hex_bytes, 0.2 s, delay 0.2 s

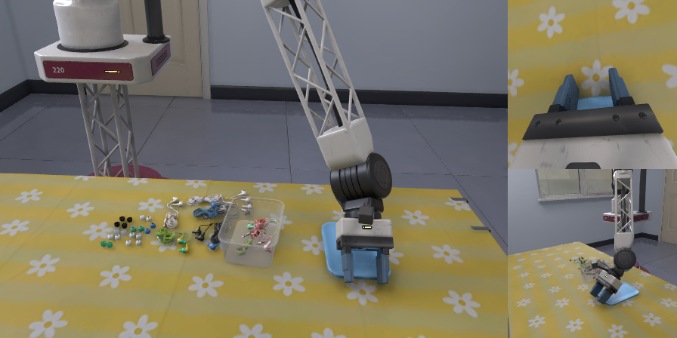R 216 534 554, -3 67 -74, -100 0 4, 50. Camera 558, 1 49 87, 100 -2 0

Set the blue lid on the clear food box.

6B98066957FF80080176B
